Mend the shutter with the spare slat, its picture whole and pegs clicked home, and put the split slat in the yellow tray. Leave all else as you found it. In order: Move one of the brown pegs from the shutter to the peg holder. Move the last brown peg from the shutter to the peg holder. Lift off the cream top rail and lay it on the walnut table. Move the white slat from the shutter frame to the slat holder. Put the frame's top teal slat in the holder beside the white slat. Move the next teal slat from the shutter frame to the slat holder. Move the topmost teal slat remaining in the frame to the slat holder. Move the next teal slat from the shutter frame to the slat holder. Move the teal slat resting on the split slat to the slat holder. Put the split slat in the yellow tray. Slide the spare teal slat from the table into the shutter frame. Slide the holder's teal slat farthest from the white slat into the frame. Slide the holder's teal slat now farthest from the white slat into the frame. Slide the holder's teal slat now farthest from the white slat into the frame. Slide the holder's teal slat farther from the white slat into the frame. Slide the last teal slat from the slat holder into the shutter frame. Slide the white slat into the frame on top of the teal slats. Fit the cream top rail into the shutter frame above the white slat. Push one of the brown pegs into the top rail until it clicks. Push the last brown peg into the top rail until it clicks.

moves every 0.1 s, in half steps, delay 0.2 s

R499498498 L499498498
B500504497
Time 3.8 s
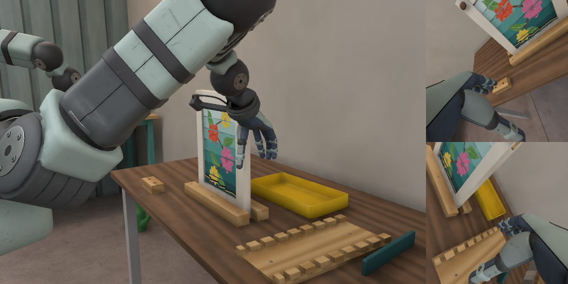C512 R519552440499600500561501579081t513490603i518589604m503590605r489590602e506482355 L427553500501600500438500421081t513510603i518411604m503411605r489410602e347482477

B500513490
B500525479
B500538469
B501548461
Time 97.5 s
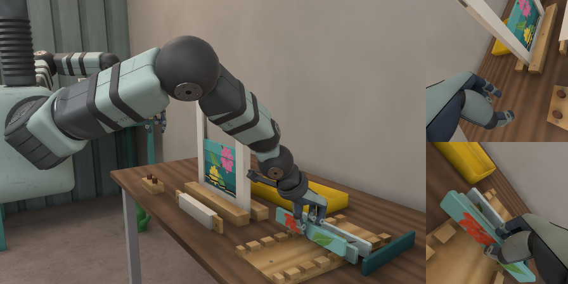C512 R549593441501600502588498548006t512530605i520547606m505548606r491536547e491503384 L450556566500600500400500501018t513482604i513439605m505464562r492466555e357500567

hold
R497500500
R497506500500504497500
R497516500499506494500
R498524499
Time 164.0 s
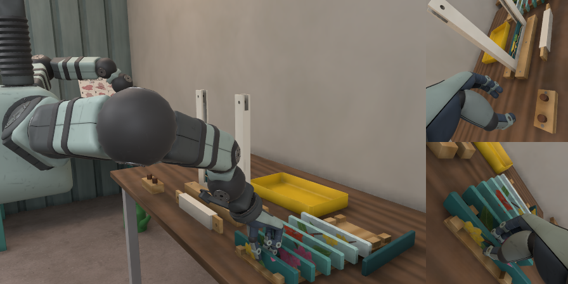C512 R523599426499600500585501553009t513528605i521550606m505549606r491535548e478519355 L449561556500600500400500510038t513486604i519436606m506436606r492466555e357502566

R496458499t500494499i499506499m500506499r500499502 L559532419500464497500t500497500
R497438498i499506499m500506499r500499504 L559534419500464497500t500496499i500503499m500503499
R501422498r500499505 L560534422498464499500t500500501i501500500m499500500
R512414501500502500500i500502500r500500505 L563530425498464499500t500499500m500499500
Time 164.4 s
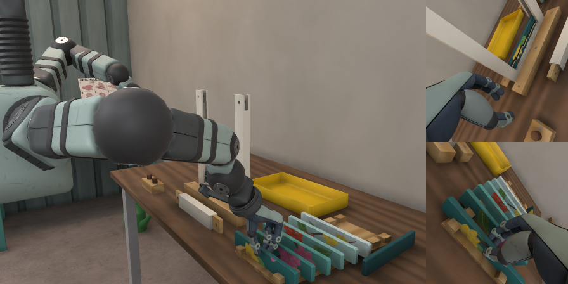C512 R523594426499600500585501553014t513526605i520552606m505552606r491535549e477519354 L462569539500600501401500483030t513483604i519440606m506440605r492466555e382488560

R520410503498504499500r500500503 L569528427500466497500i500499500
R526416502498504499500r500500502 L579522439501474498500t500499500
R525424503501504498500 L588514455501482498500
R519440504501504498500 L595504473500490500500
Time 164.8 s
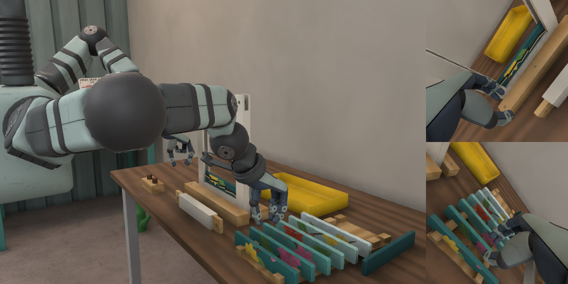C512 R526577426499600500586501551022t513522604i520557605m506556605r491534554e475513354 L476576522500600500409500459028t513481604i520441605m505440605r492466555e412483542

R512458504 L598502485498496499500
R506478502 L583520492
R500492500 L560540497501500498500
L533548499
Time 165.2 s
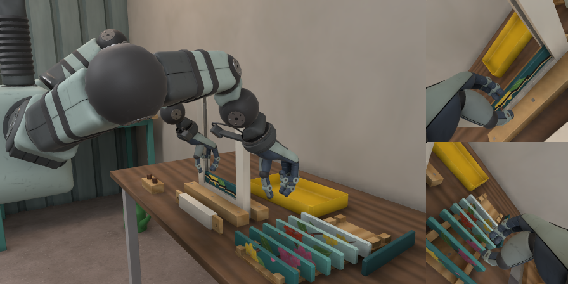C512 R531564426500600500587500549022t513522604i520557605m506556605r491534555e475506357 L496578515500600500413499451028t513481605i520441605m506440605r492466555e427488529

L509542502
L497524500
hold
hold
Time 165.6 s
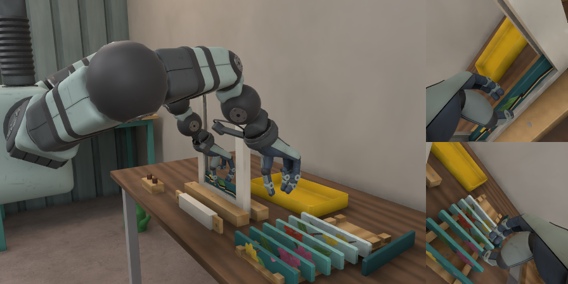C512 R531564426500600500587500549022t513522604i520557605m506556605r491534555e475506357 L505587514500600500413500451028t513481605i520441605m506440605r492466555e435497525

hold
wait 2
L498498503
hold
hold
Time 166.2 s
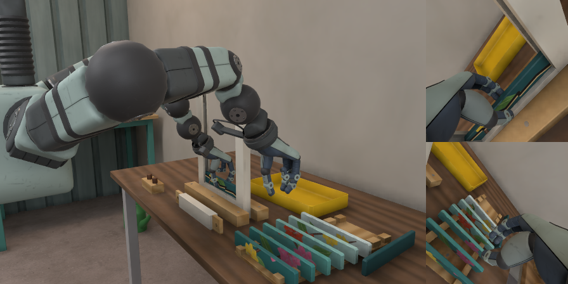C512 R531564426500600500587500549022t513522604i520557605m506556605r491534555e475506357 L505588514500600500413500451028t513481605i520441605m506440605r492466555e435497525

hold
L497500500t500496500i500502500m500504500
L500502500t500495500i500504500m500505500
L500504500t500495500m500505500
L500504500t500495500i500504500m500505500
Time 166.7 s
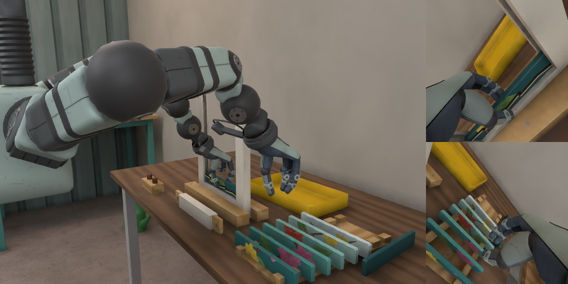C512 R531564426500600500587500549022t513522604i520557605m506556605r491534555e475506357 L505589514500600500413500451025t513479605i520442605m506442605r492466555e435497525

Lt500496500i500504500m500505500
L497502500t500496500i500504500m500505500
Lt500495500i500504500m500505500
Lt500495500i500504500m500506500
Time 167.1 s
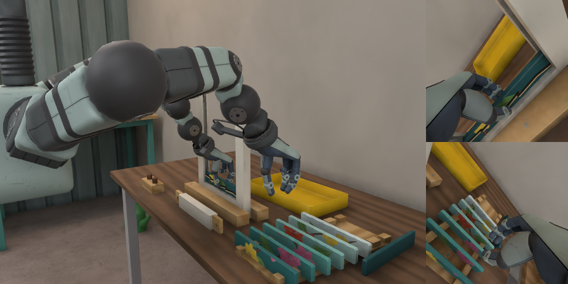C512 R531564426500600500587500549022t513522604i520557605m506556605r491534555e475506357 L506589514500600500413500451014t513474605i520447605m506448605r492466555e435498525

Lt499500500i500504500m500506500
Li500504500m500501499
Lt500501499i500505500
Li500505500
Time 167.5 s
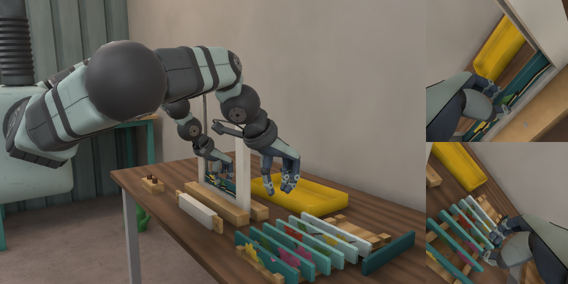C512 R531564426500600500587500549022t513522604i520557605m506556605r491534555e475506357 L505590514500600500413500451008t513473605i520451605m506453606r492466555e435498525

Lt500497499i500501500m500501500
Lt500492498i499501499m499503499
Lt501489498i499502499m499504499r500500497
Lt501491498
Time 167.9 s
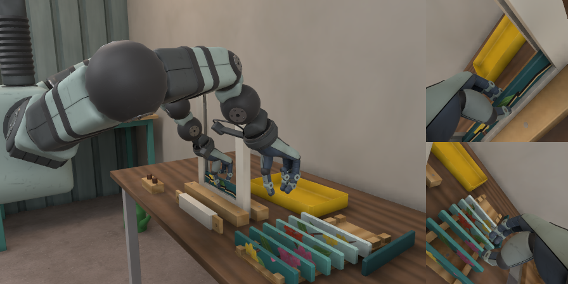C512 R531564426500600500587500549022t513522604i520557605m506556605r491534555e475506357 L506590514500600500413500451008t513474605i520453606m506453605r492466555e435498525

L497494500i499504498
L497474500m500504498r500500498
L499446502r500500498
L499416502
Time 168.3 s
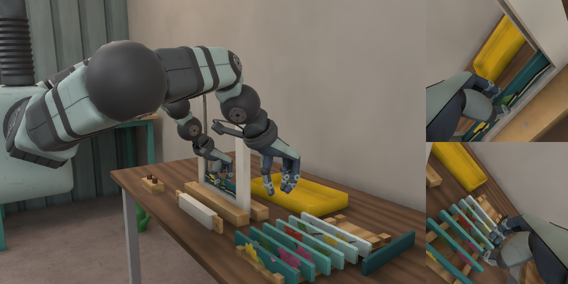C512 R531564426500600500587500549022t513522604i520557605m506556605r491534555e475506357 L505589514500600500413500451006t512472605i519453605m505453605r492466552e435498525

L497396500r500500498
L497386500
L499384502
L499384502t500492498i500503499r500499499e467458491
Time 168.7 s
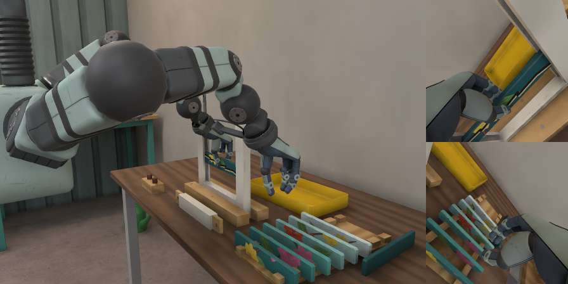C512 R531564426500600500587500549022t513522604i520557605m506556605r491534555e475506357 L505571514500600500413500451006t513472605i519453605m505453605r492466550e430489524

L499384502
L499384502
L499384502
L497386500
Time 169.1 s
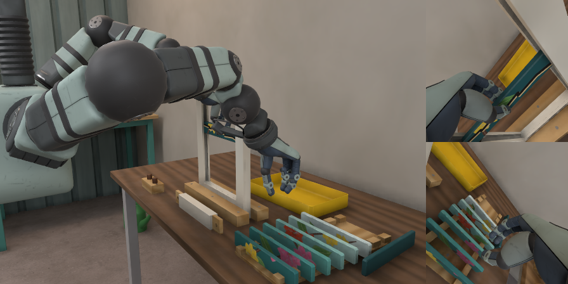C512 R531564426500600500587500549022t513522604i520557605m506556605r491534555e475506357 L505546514500600500413500451006t512472605i520453605m505454605r492465549e422478522

L499384502
L499388502
L498394503
L499414502
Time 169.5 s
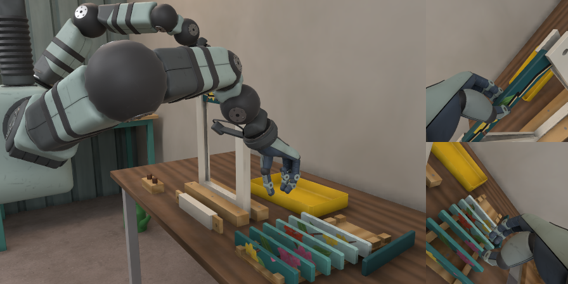C512 R531564426500600500587500549022t513522604i520557605m506556605r491534555e475506357 L505522514500600500413500451006t512473605i520454605m505454605r492465549e416471515

L497440500
L497470500
L496490502
hold
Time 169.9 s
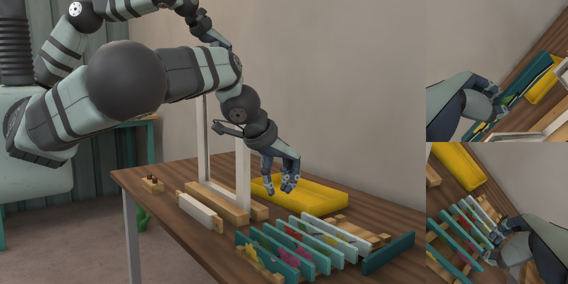C512 R531564426500600500587500549022t513522604i520557605m506556605r491534555e475506357 L506506514500600500413500451006t512472605i520454605m505454605r492465549e416469506

hold
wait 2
L496500499
hold
hold
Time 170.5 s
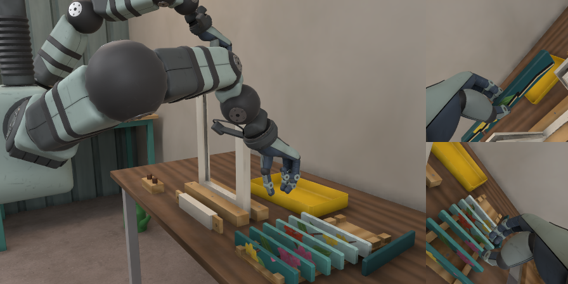C512 R531564426500600500587500549022t513522604i520557605m506556605r491534555e475506357 L506505514500600501413500451006t512472605i520454605m505454605r492465549e416469505

hold
B501497500
B505487500
L498500499 B511473500
B517461500
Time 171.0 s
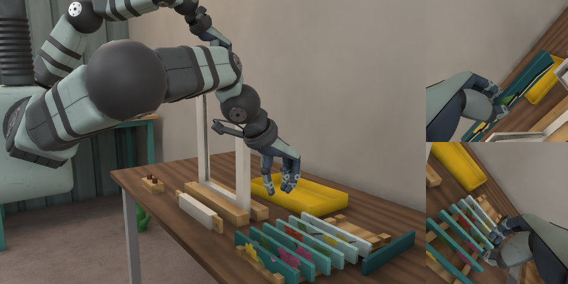C512 R531563426500600500587500549022t513522604i520557605m506556605r491534555e475506356 L506505514500600500413500451006t512472605i520454605m505454605r492465549e416469505

B520452500
B522448500
L497498498500498500500 B521450500
B519455500
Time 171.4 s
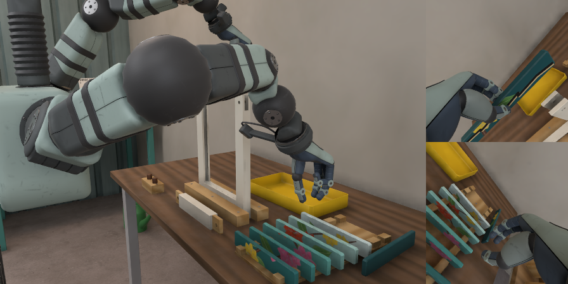C512 R547564414500600500587500549022t513522604i520557605m506556605r491534555e488506347 L521506502500600500413500451006t512472605i520454605m505454605r492465549e429470495

L488496506498500499500 B515464500
B510477500
B504491500
hold
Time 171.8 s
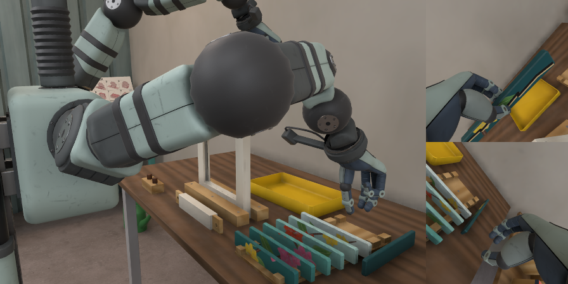C512 R563564402500600500587500549022t513522604i520557605m506556605r491534555e505506334 L537506490500600500413500451006t512472605i520454605m505454605r492465549e445469483

hold
hold
R504502495500502500500
hold
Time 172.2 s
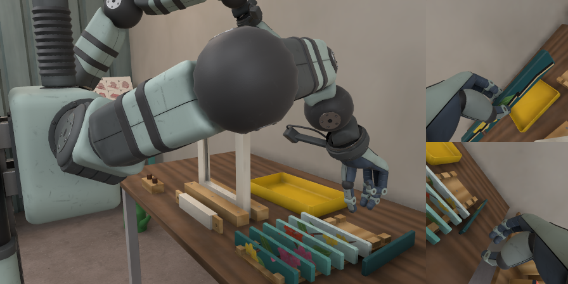C512 R562563402500600500587500550022t513522604i520557605m506556605r491534555e507506332 L536505491501600500413500451006t512472605i520454605m505454605r492465549e447469482

hold
hold
hold
hold
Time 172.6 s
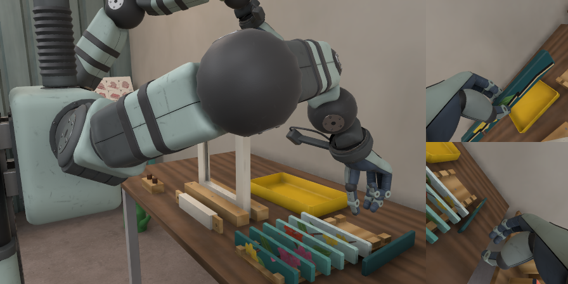C512 R563564401500600500587500549022t513522604i520557605m506556605r491534555e507506332 L537506489500600500413500451006t512472605i520454605m505454605r492465549e448469481

R504500505500508500500t500498500i500502500m500502500 L505506516500508500500
R511502513500518500500t500497500i500503500m500503500 L517514535500516500500
R515502523500528500500m500503500 L527524557500526500500
R520500530500534500500 L534530572500532500500
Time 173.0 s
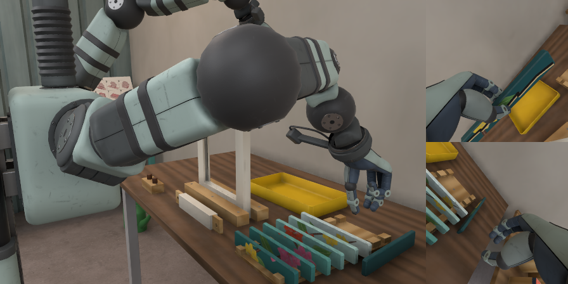C512 R564564402500600500589500545024t513521604i520557605m506557605r491534555e507505333 L538506491500600500411500454006t512472605i520454605m505454605r492465549e448469482

R523502529501538498500 L536542576500534500500
R523502527501538498500 L538552573498534499500
R523502527500538500500 L535568563498530499500
R521502528500540500500 L533580554501524498500
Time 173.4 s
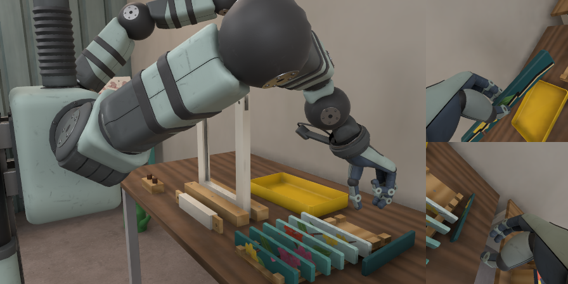C512 R569565408500600500598500521028t513519604i520560605m506559605r491534555e512496345 L546514506500600500403500476006t512472605i520454605m505454605r492465549e452475493

R521502528500540497500 L528590540501516498500
R521502528500538497500 L521598528500510500500
R521502528500538500500 L515602516
R521502528500540500500 L512602511
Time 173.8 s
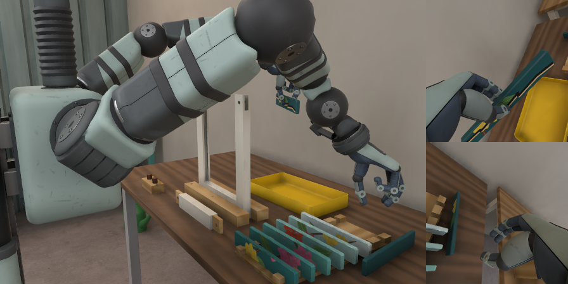C512 R574566414500600500600500492028t513519604i520560605m506559605r491534555e517491362 L554532517500600500400500491006t512472605i520454605m505454605r492465549e458486502

R523504527501540498500 L511604508
R523504527501538498500e503502597 L511604508
R524502528500538500500e492500606 L511604508
R523500529500538500500e489510609 L510602507
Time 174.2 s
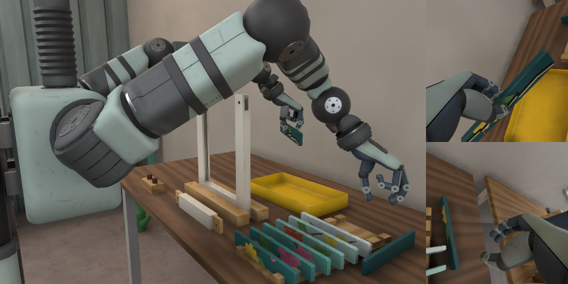C512 R579567420500600500593500464028t513519604i520560605m506559605r491534555e521490379 L558555520500600500400500492006t512472605i520454605m505454605r492465549e462495507

R521502528500538500500e491524607 L506602505
R523504527501540498500e489538606 L503594502501502498500
R523514527501540498500e490560605 L500574500
R523528527500536500500e493588601 L497550500
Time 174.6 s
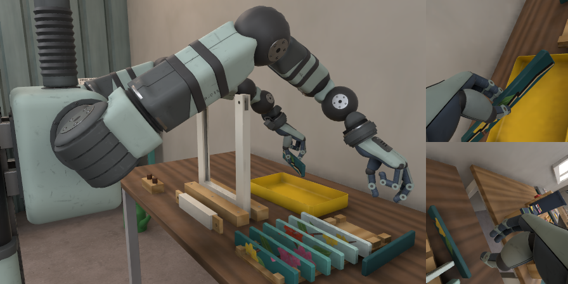C512 R585568426499600500579500439028t513519604i520560605m506559605r491534555e518492401 L560577521500600500400500492006t512472605i520454605m505454605r492465549e467508510

R518556523498530499500 L497524500
R511580518500522497500 L496508499
R504578508501512498500 L497498498
R500554500
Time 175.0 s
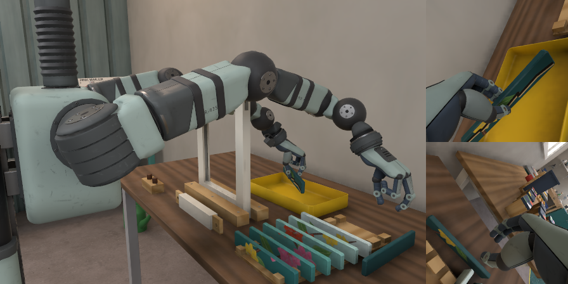C512 R590578432499600499561500421028t513519604i520560605m506559605r491534555e517508421 L561587521500600500400500493006t512472605i520454605m505454605r492465549e469515510

R496528495
hold
hold
hold
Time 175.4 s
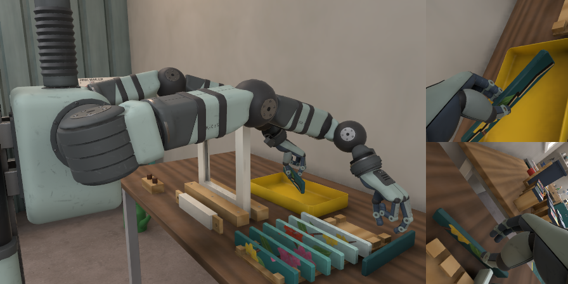C512 R590588433500600500559500419028t513519604i520560605m506559605r491534555e518521425 L561586521500600500400500493006t512472605i520454605m505454605r492465549e468515510

hold
hold
R494498495
R492498494 L497496498
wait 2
